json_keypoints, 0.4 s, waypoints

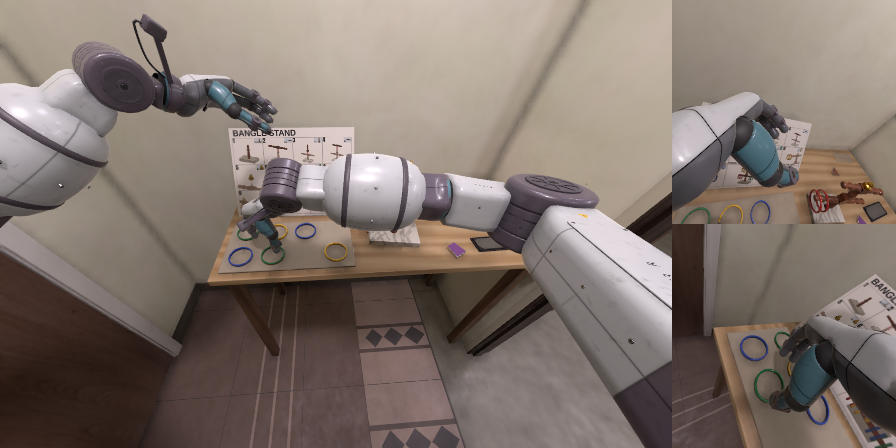R 640 233 84, 0 0 -100, 65 76 0, 68, tips 21 14 153, 34 102 154, 9 102 154. L 764 210 366, 15 -81 -57, -98 -18 0, 67, tips 21 -14 153, 34 -102 154, 9 -102 154. Base. Camera 229 6 555, 72 5 -70, 7 -100 0
{"right": {"points": [640.4, 232.9, 203.6, 611.6, 199.0, 83.8, 668.5, 266.1, 83.4], "thumb": [21.4, 13.6, 153.0], "index": [34.1, 102.1, 154.2], "middle": [8.6, 101.9, 154.3]}, "left": {"points": [745.2, 306.9, 434.4, 720.5, 202.2, 365.6, 806.5, 218.3, 365.8], "thumb": [21.1, -14.1, 153.4], "index": [33.7, -102.1, 154.4], "middle": [9.1, -102.0, 154.3]}, "base": [0.0, 0.0, 0.000]}

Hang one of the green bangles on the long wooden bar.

{"right": {"points": [642.2, 233.1, 154.1, 613.4, 199.2, 34.3, 670.5, 266.6, 34.0], "thumb": [21.8, 14.1, 153.0], "index": [34.1, 102.3, 154.2], "middle": [8.6, 102.0, 154.3]}, "left": {"points": [745.6, 306.7, 434.3, 720.6, 201.9, 365.4, 807.1, 218.1, 365.6], "thumb": [21.2, -13.2, 153.4], "index": [33.7, -102.3, 154.5], "middle": [9.1, -102.1, 154.4]}}
